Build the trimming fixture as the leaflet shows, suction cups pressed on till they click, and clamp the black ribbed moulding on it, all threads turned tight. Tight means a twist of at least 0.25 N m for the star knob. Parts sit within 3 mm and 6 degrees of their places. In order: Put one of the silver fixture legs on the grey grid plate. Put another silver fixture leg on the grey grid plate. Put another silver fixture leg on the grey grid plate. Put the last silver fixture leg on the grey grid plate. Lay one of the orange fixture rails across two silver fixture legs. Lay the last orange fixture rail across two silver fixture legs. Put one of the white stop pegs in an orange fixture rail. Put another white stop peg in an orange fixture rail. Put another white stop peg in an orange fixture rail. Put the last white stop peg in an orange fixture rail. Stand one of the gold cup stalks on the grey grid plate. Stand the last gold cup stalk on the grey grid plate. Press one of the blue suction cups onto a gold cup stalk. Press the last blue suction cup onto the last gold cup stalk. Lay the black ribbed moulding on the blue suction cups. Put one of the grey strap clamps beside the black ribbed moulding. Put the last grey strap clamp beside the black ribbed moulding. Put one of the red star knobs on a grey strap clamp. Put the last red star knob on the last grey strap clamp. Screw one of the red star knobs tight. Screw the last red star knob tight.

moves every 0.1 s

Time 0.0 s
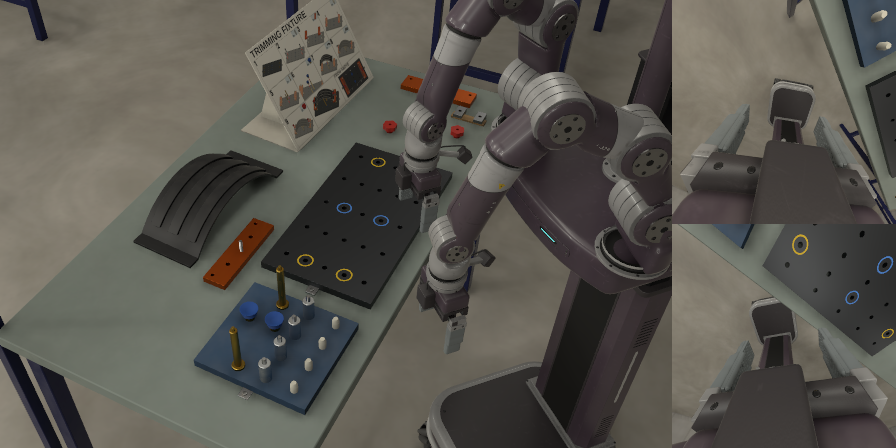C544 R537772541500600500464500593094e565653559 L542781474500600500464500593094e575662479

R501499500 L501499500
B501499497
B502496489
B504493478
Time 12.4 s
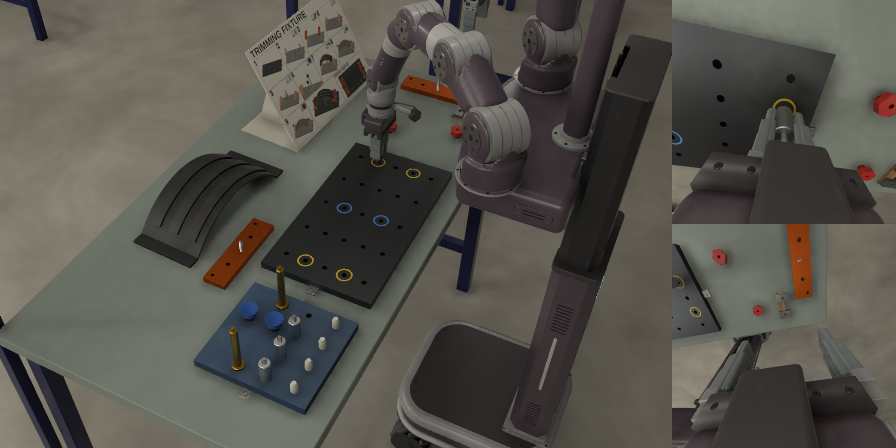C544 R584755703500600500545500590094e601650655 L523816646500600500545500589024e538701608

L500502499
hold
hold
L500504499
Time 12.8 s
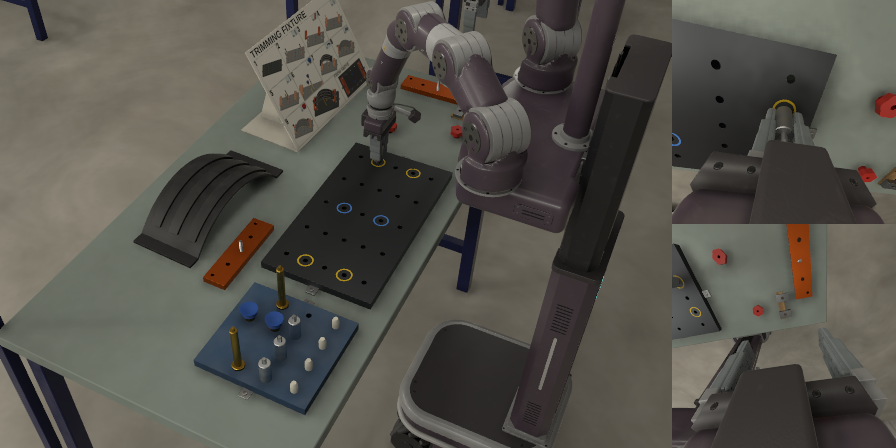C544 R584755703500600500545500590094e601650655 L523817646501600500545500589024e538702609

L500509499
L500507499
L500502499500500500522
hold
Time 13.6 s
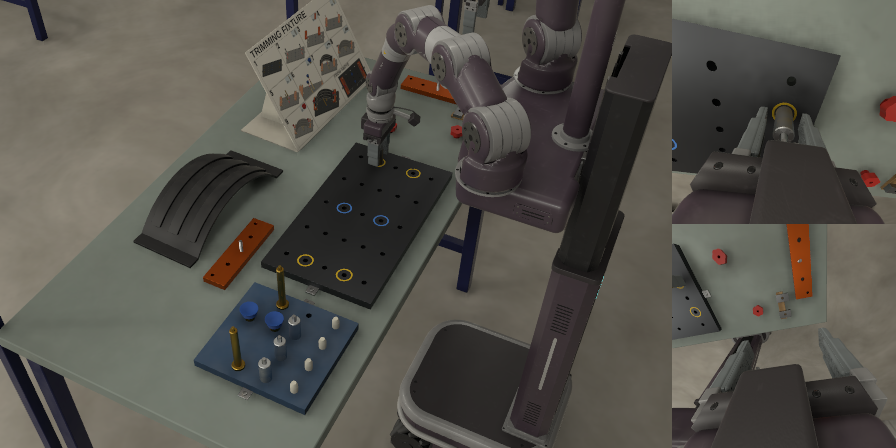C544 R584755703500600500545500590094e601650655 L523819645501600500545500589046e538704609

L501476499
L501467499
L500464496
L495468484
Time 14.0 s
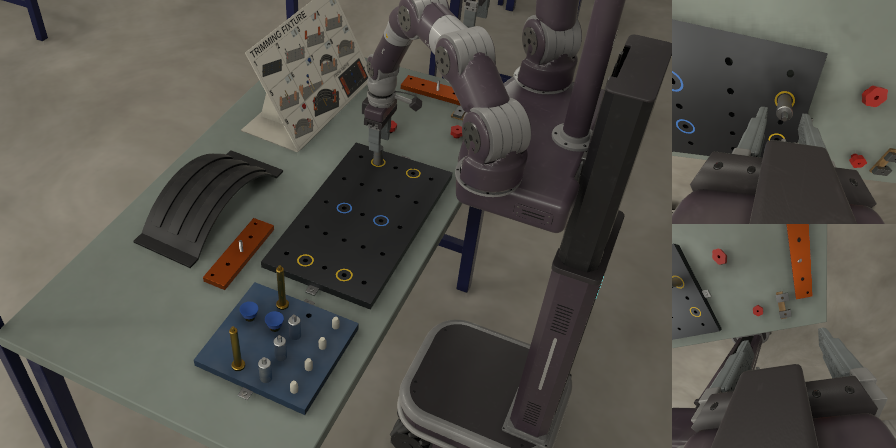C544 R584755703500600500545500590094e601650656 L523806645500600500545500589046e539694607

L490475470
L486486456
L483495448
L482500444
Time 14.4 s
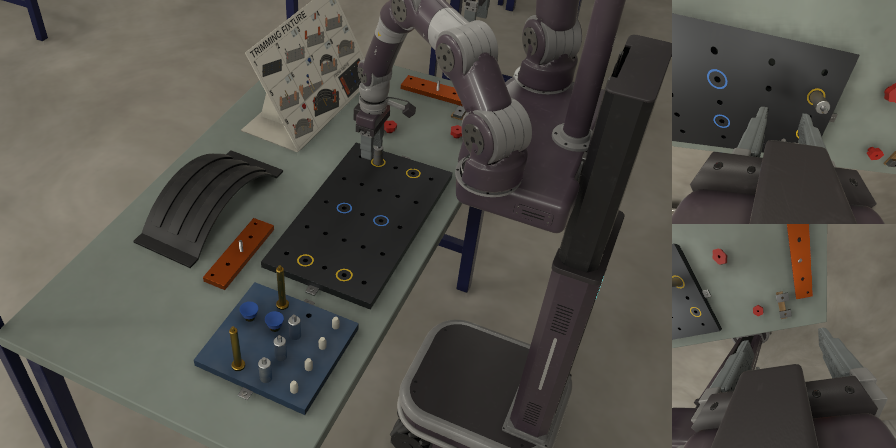C544 R584755703500600500545500590094e601650656 L517801627501600501545499589046e535683598

L482500443
L482500443
Re500501500 L482500444e477490475
L482499444
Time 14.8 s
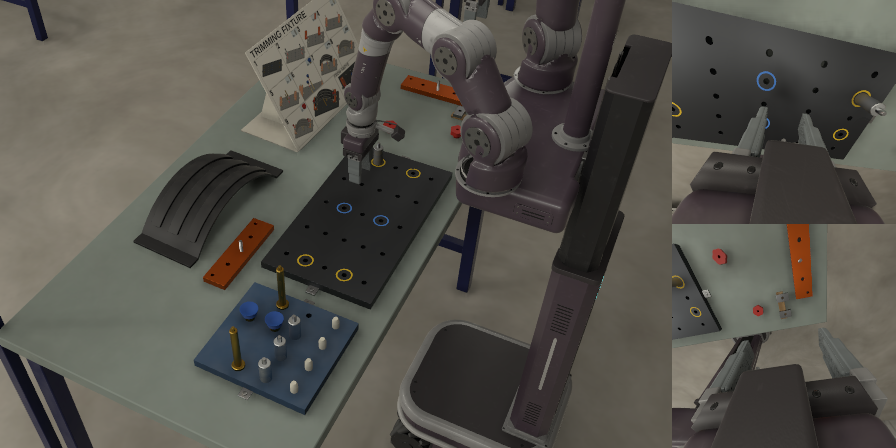C544 R584755703500600500545500590094e601650656 L509801605501600501545499589046e526679587

L482500444
L482500443
L482500443
L481500444
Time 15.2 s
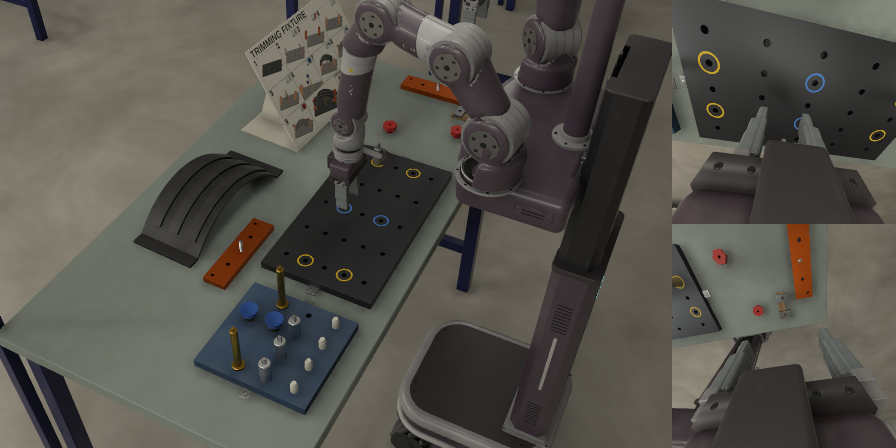C544 R584755703500600500545500590094e601650656 L501801582501600501545499589046e517676573

L482500444
L482500443
L482500443
L481500444
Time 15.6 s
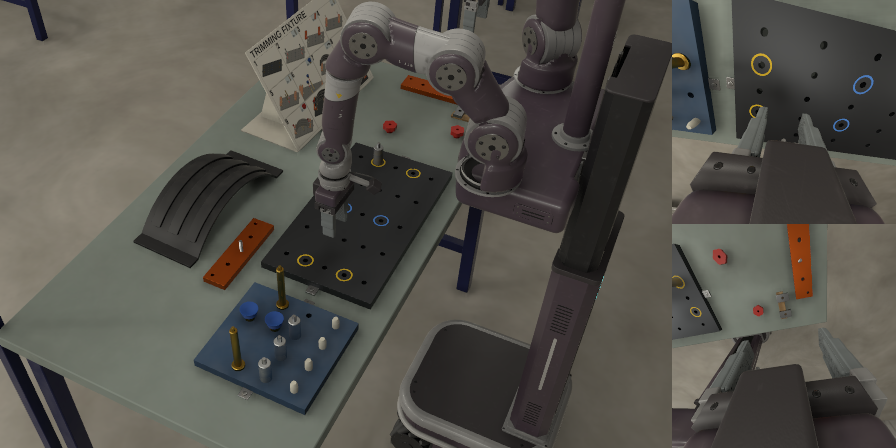C544 R584755703500600500545500590094e601650656 L493801560501600501545499589046e510676556

L481499444
R501499499 L482499443
L482500443
L482500443
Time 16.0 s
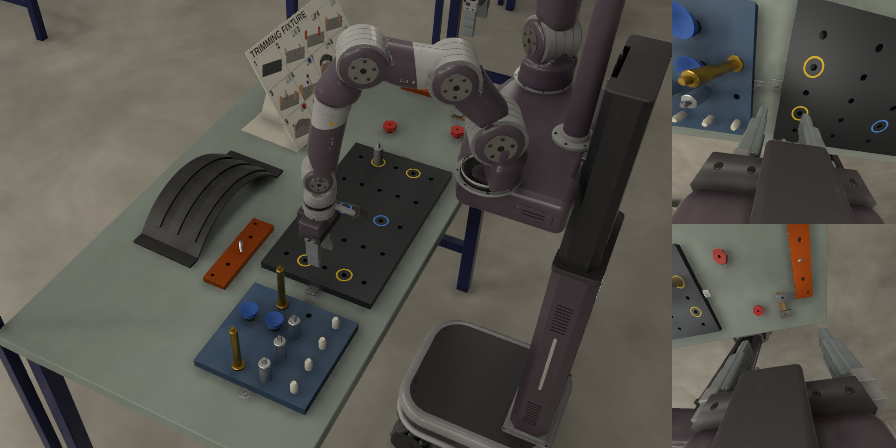C544 R584755703500600500545500590094e601650655 L486801537501600501545499589046e506677538

L481500444
L482500444
L482499444
L483499447
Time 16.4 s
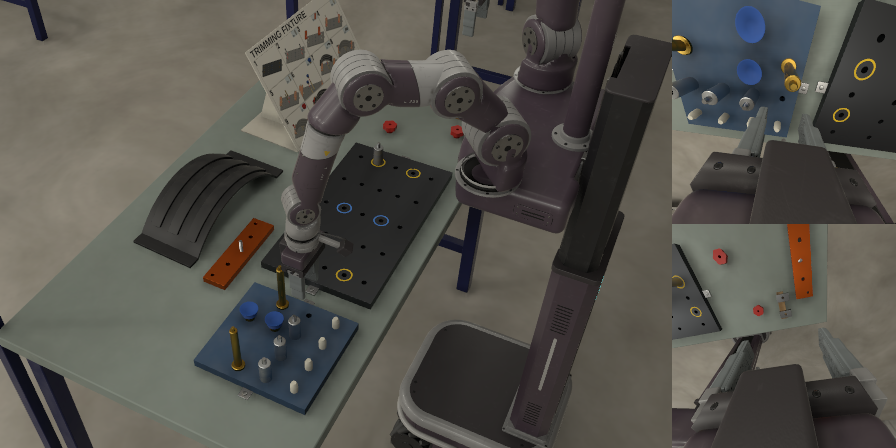C544 R584755703500600500545500590094e601650656 L478801515500600501545499589046e506680523

L485501453
L490506467
L494510480
L497507491
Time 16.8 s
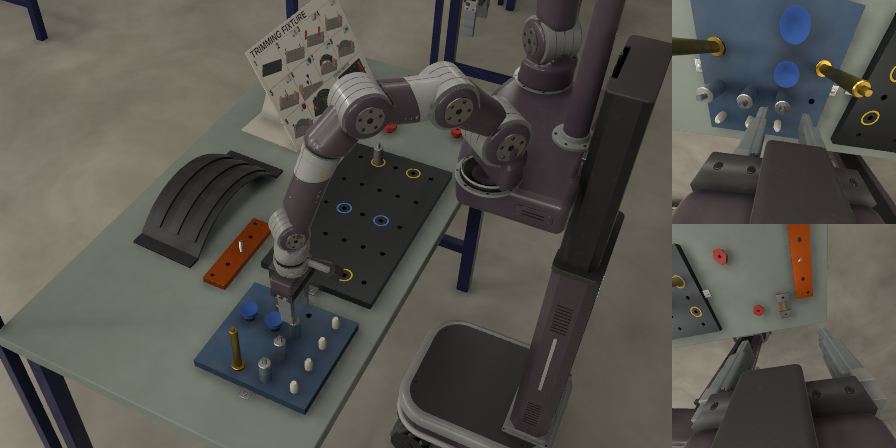C544 R584755702500600500545500590094e601650656 L474804503501600501545499589046e505685514

hold
hold
hold
hold
hold
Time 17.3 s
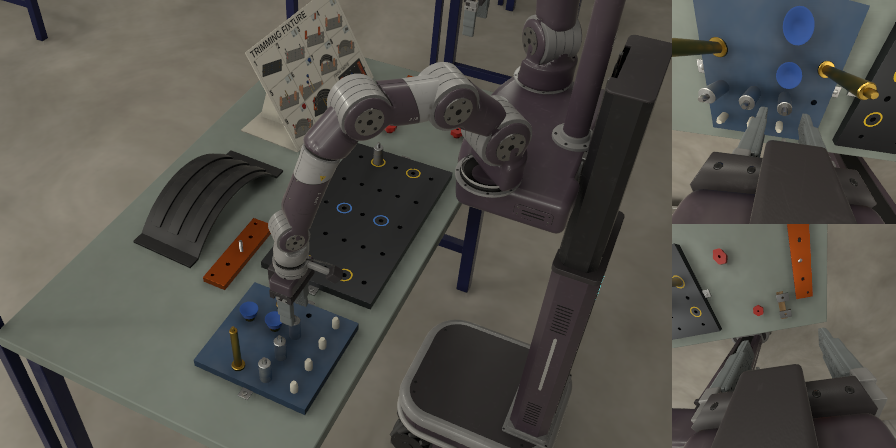C544 R584755703500600500545500590094e601650655 L473804503500600500545500589046e505685514

hold
hold
hold
L502499501
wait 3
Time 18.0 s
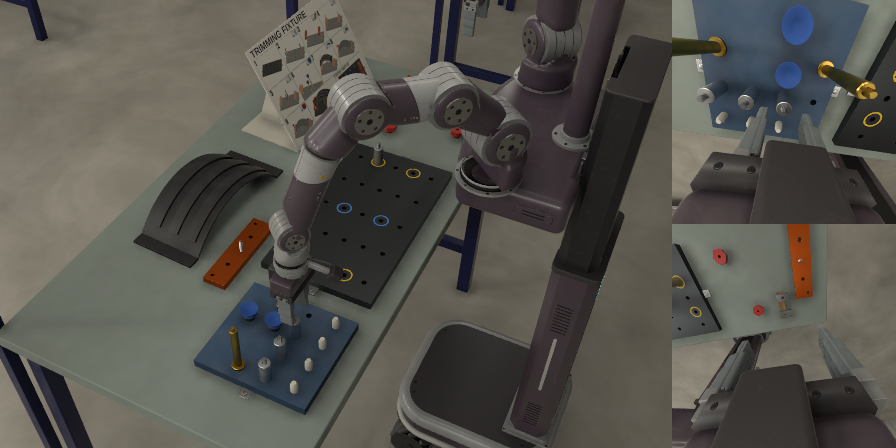C544 R584755703500600500545500590094e601650655 L474804503500600500545500589046e505685514

L501510501
L501520501
L501527501
L500527500
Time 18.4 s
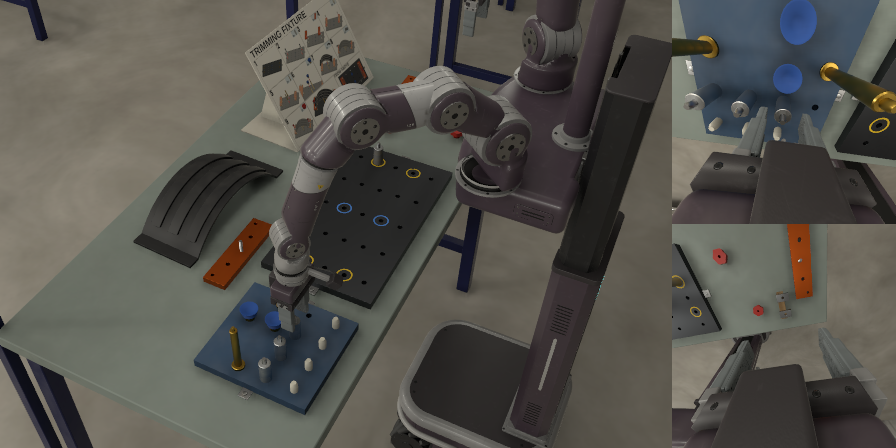C544 R584755703500600500545500590094e601650655 L474810503500600500545500589046e503691513

L501525500
L502519500
L502510500
hold
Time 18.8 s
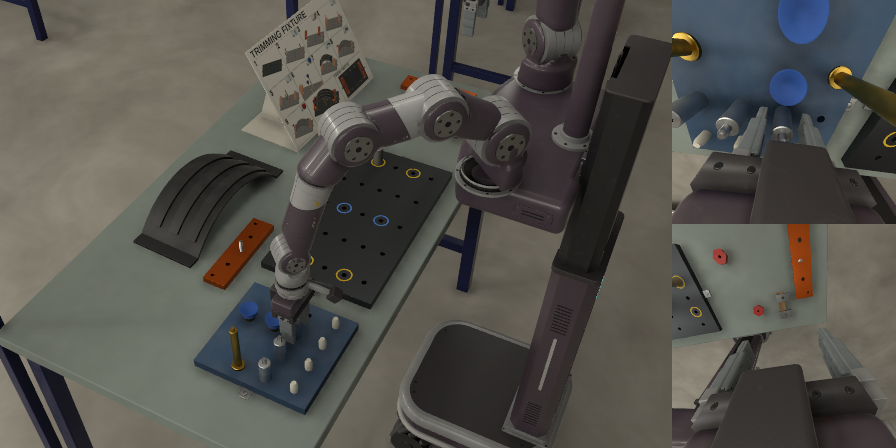C544 R584755703500600500545500590094e601650655 L474819503501600500545500589046e501699512

hold
L501499500500499500467
hold
L501499500500500500500
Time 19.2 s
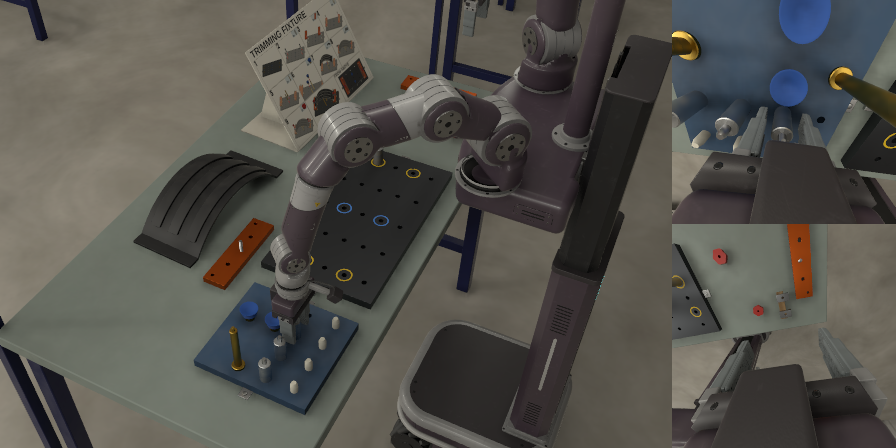C544 R584755703500600500545500590094e601650655 L474820503500600500544500590046e501699512

hold
hold
hold
hold
hold
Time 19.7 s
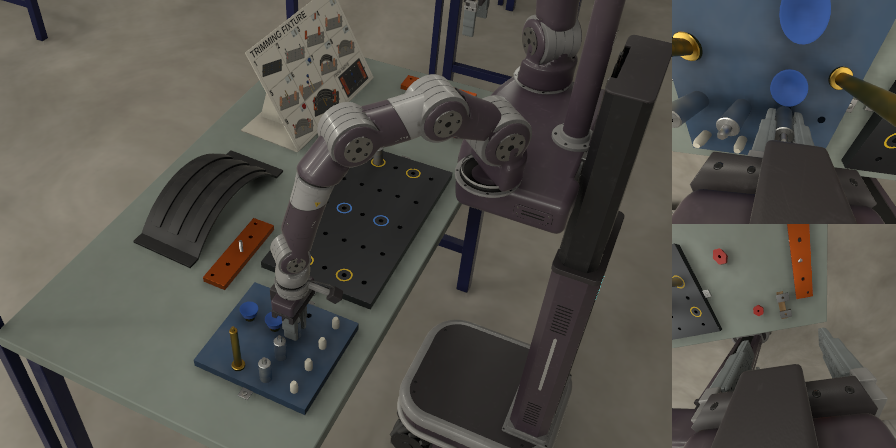C544 R584755703500600500545500590094e601650655 L473820503500600500544500590024e501699513

L501487500
L503476503
L508472514
L516477527
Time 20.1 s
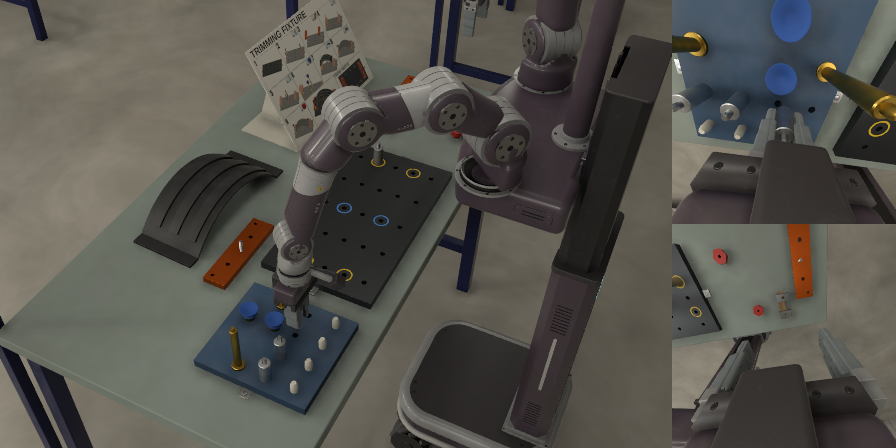C544 R584755702500600500545500590094e601650655 L475811507500600500544500590024e503692514

L522485539
L526494547
L527499550
L528500551
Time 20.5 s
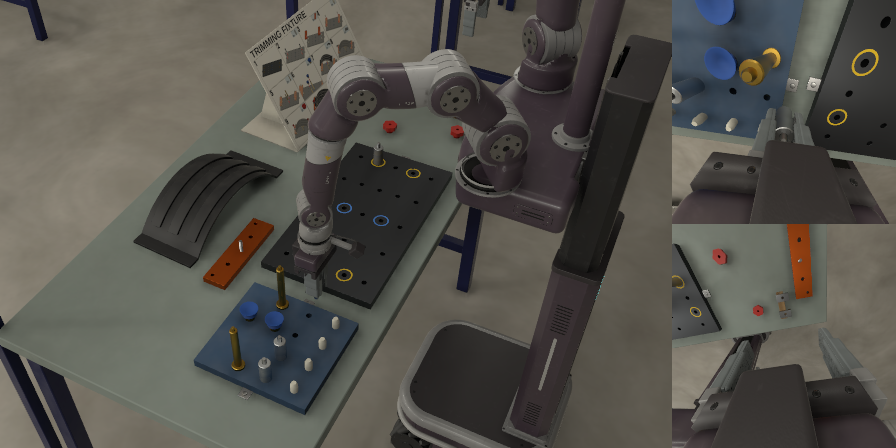C544 R584755703500600500545500590094e601650655 L486809526500600499544501590024e504685526

L528500551
L528499551
L528499550
L528500550
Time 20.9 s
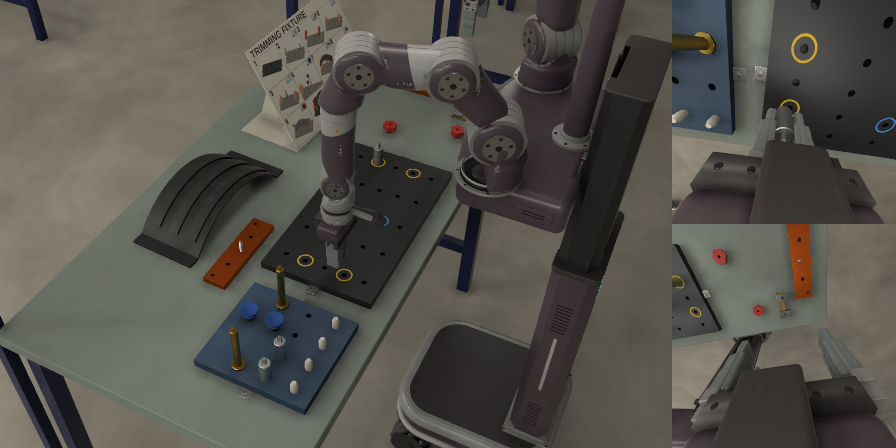C544 R584755703500600500545500590094e601650655 L496809544500600500544500590024e505682542

L529500550
L528499550
Re500501500 L527499550e520499547
L526499550e523500546
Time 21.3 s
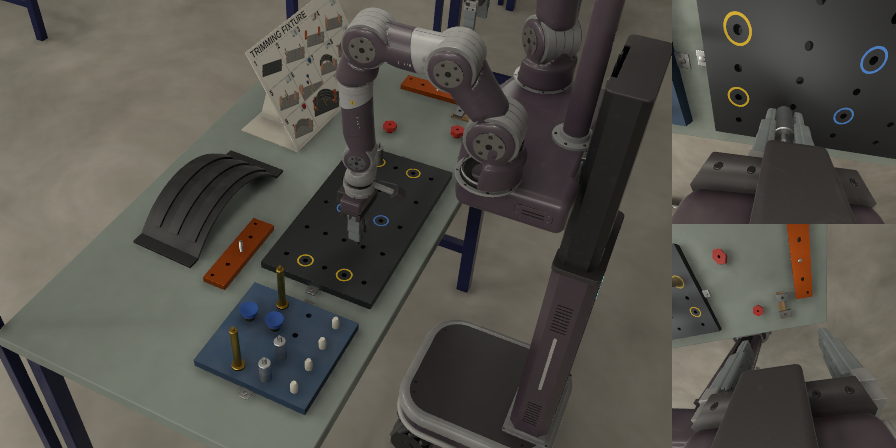C544 R584755703500600500545500590094e601650655 L509809567500600499544501590024e511682563

L526499550e526500545
L527499550e528500543
L527499550e530500541
L526499550e531501538
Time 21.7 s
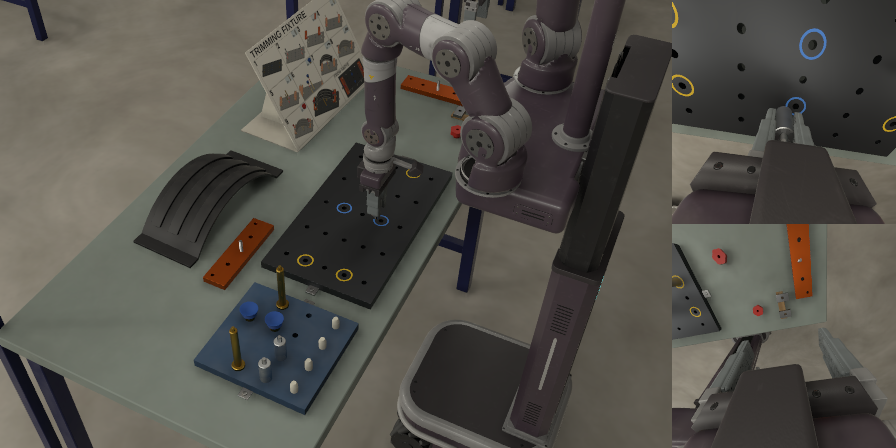C544 R584755703500600500545500590094e601650655 L519809585500600499544501590024e522682581

Re500499500 L526499550e536503530
Re500498501 L527499549e539505522
Re500498501 L526499551e539505519
L527498551
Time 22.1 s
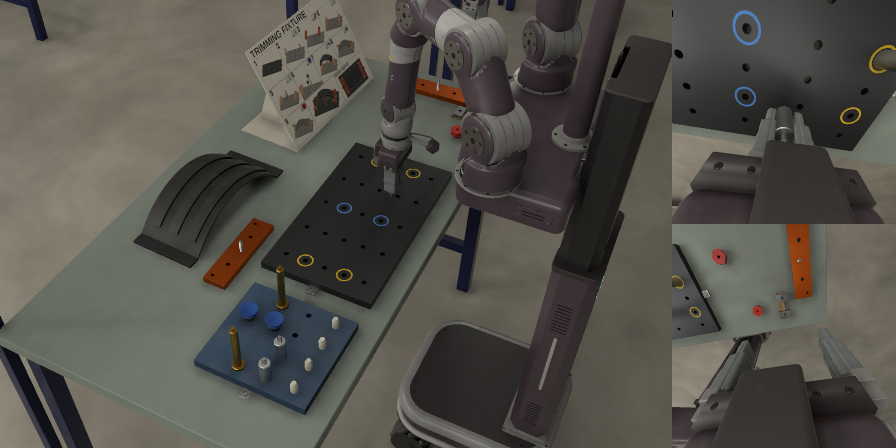C544 R584755703500600500545500590094e601650655 L531809608500600499544501590024e537684593

L528499551
L527499550
L525499547
L523500541
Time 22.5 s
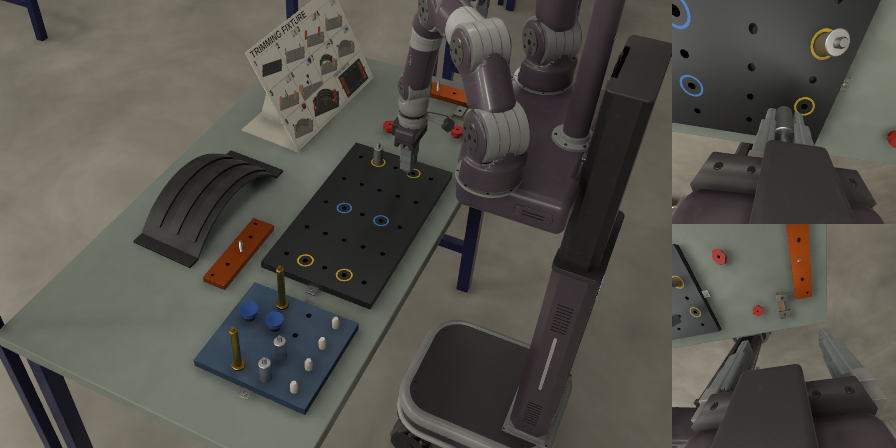C544 R584755703500600500545500590094e601650655 L542809628500600499544501590024e548687602

L517505529501500500500
L510509517
L504508507
hold
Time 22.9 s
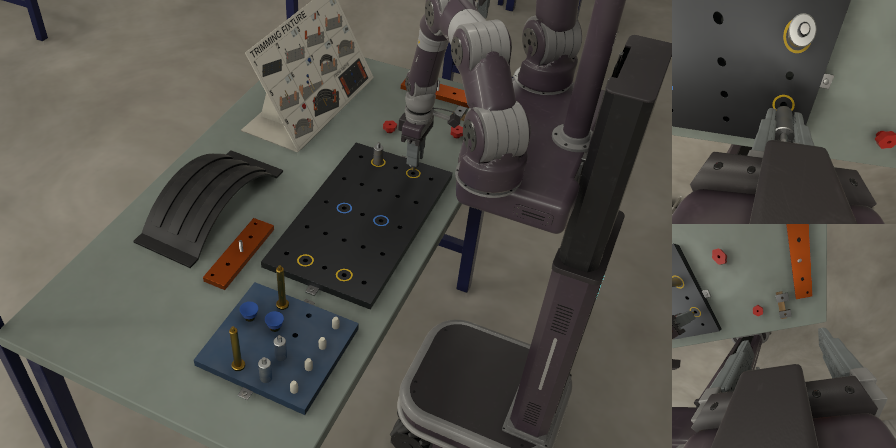C544 R584755703500600500545500590094e601650655 L546813635500600499544501590024e552692606

hold
hold
hold
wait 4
L500499498
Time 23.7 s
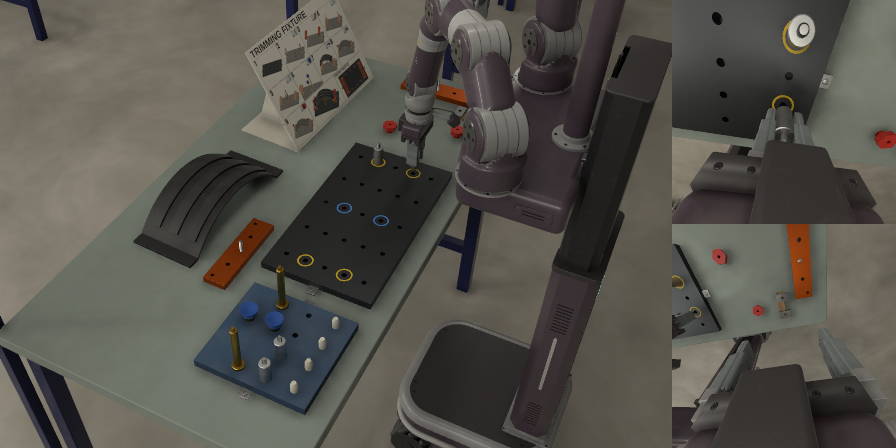C544 R584755703500600500545500590094e601650655 L546813635500600499544500590024e552692606

hold
hold
hold
L500502498
L501505497
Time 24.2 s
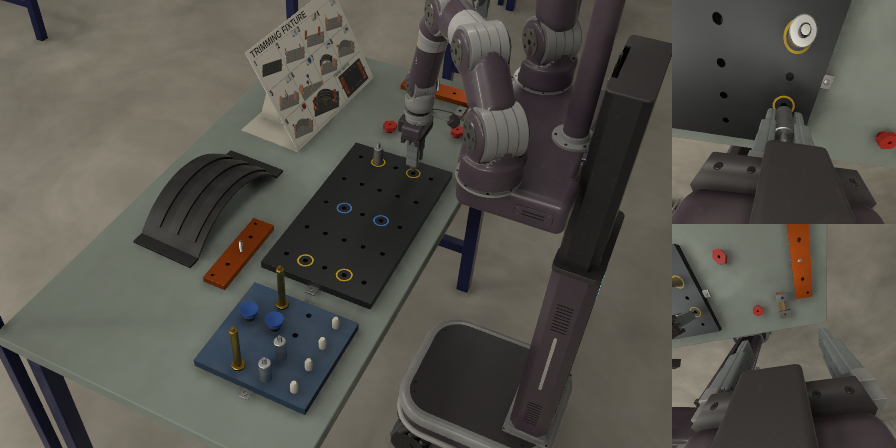C544 R584755703500600500545500590094e601650655 L545813634500600499544500590024e552692606

L501506497501500500500
L501505498
L500505498
L500505498
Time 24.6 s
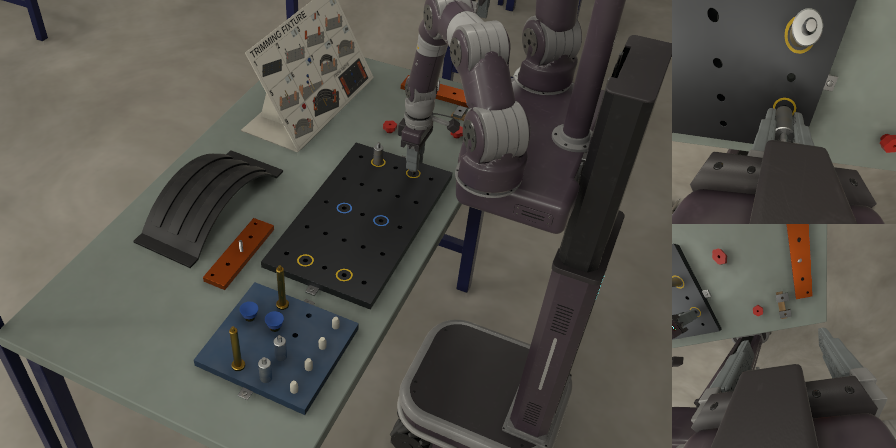C544 R584755703500600500545500590094e601650655 L546816634500600500544500590024e552694606

hold
hold
hold
L500504498
L501509498
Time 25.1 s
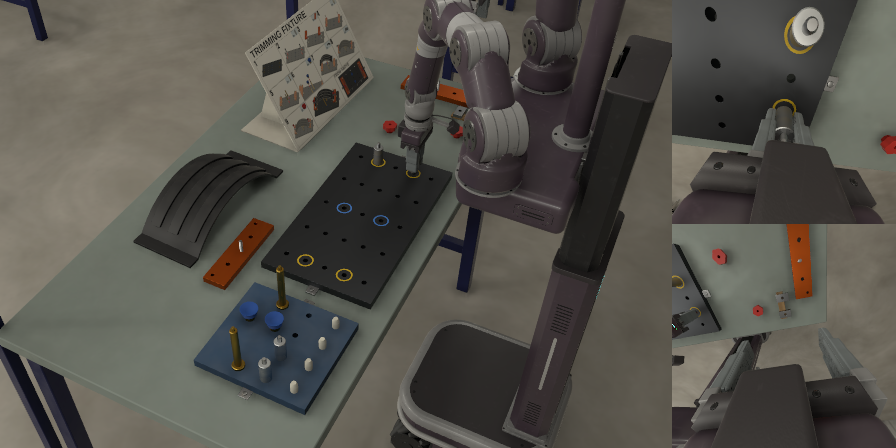C544 R584755703500600500545500590094e601650655 L546817634500600501544499590024e551695607

L501508498
L500503499500500500522
hold
hold
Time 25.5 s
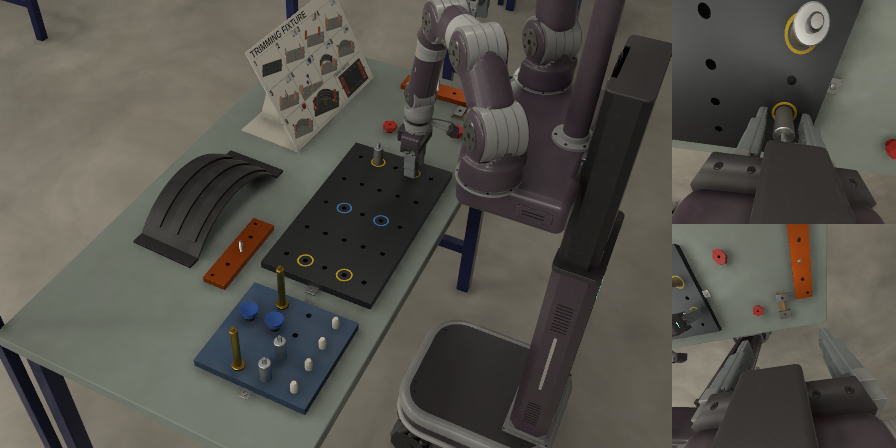C544 R584755703500600500545500590094e601650655 L546820634501600500544499590046e551698607

hold
L501497499
L500487499
L500476499
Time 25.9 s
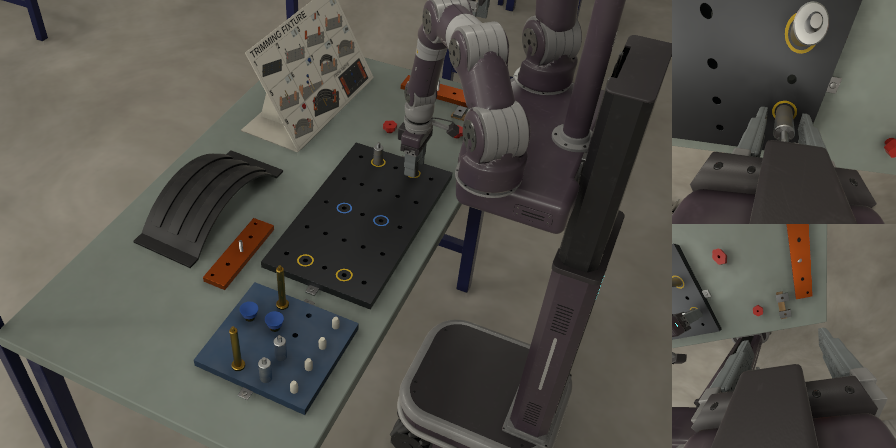C544 R584755703500600500545500590094e601650655 L546818634500600500544499590046e551696607

L500467499
L500464496
L493468485
L485476471499500500500
